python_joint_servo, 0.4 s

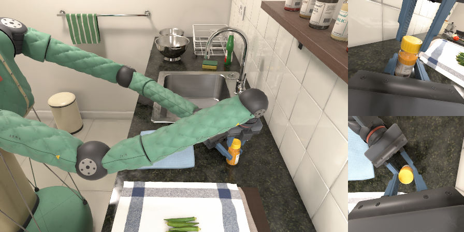R joints 66 9 -25 51 44 -109 99, 1047 -166 1013, -4 26 -97, 98 18 0, 38. L joints 62 14 -69 65 101 -13 137, 1049 -168 957, 57 -80 -17, -81 -58 0, 42. Torso joints 707. Camera 846 -815 1603, -2 81 -59, 100 3 -1
right.servo_j([1.158, 0.159, -0.430, 0.883, 0.768, -1.909, 1.720])
right.gripper.move(0.038)
left.servo_j([1.084, 0.238, -1.198, 1.133, 1.762, -0.221, 2.398])
left.gripper.move(0.042)
torso.move(0.707)

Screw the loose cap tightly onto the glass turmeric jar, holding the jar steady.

right.servo_j([1.070, 0.145, -0.341, 1.037, 0.623, -1.856, 2.305])
right.gripper.move(0.032)
left.servo_j([1.086, 0.240, -1.207, 1.134, 1.756, -0.214, 2.413])
left.gripper.move(0.032)
